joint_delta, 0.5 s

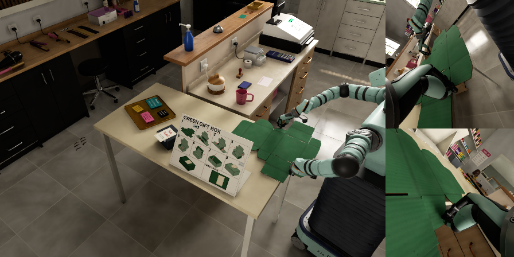R joints 75 30 -74 90 53 -54 62, 544 66 862, 14 13 -98, 74 65 19, 0, tips 10 35 101, 19 39 105, 3 41 105. L joints 77 122 -117 136 139 -15 -81, 278 361 868, 12 3 -99, -54 84 -4, 0, tips 11 -42 101, 17 -35 103, 2 -39 103. Torso joints 230. Base. Camera -124 1462 2113, 55 -52 -65, -70 -72 -2

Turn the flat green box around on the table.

R459395550356233599585500t501501501i500500500m500500500 L422461564551367544584500t506481489i497515491m502508497 T499 B500500500
